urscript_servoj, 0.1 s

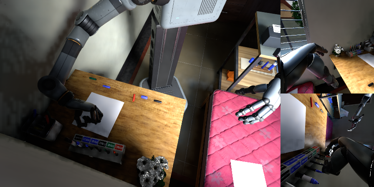R joints -21 57 18 75 -59 70 26, 445 -524 151, 74 0 -67, -1 100 -1, 14, tips 18 25 108, 26 67 109, 6 44 75, -13 40 67. L joints 60 75 -80 106 -34 21 151, 522 45 265, -21 -60 -77, -83 52 -18, 96, tips 17 13 122, 29 -106 123, 6 -107 125, -18 -107 121. Torso joints 682. Base. Camera 686 -356 754, -50 10 -86, 21 98 -1
servoj([-0.3652, 0.9873, 0.3062, 1.3103, -1.0270, 1.2285, 0.4460]) # right
rq_move(218) # right
set_thumb([0.018, 0.025, 0.108]) # right
set_index([0.026, 0.067, 0.109]) # right
set_middle([0.006, 0.044, 0.075]) # right
set_ring([-0.013, 0.040, 0.067]) # right
servoj([1.0519, 1.3003, -1.3952, 1.8478, -0.5874, 0.3622, 2.6399]) # left
rq_move(0) # left
set_thumb([0.017, 0.013, 0.122]) # left
set_index([0.029, -0.106, 0.123]) # left
set_middle([0.006, -0.107, 0.125]) # left
set_ring([-0.018, -0.107, 0.121]) # left
set_torso([0.682])
set_base([0.000, 0.000, 0.0000])

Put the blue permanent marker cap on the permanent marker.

servoj([-0.3630, 1.0426, 0.2442, 1.3650, -1.1005, 1.2566, 0.5284]) # right
set_thumb([0.017, 0.025, 0.107]) # right
set_middle([0.006, 0.044, 0.074]) # right
set_ring([-0.013, 0.040, 0.066]) # right
servoj([1.0485, 1.2980, -1.3946, 1.8459, -0.5871, 0.3612, 2.6366]) # left
set_torso([0.683])
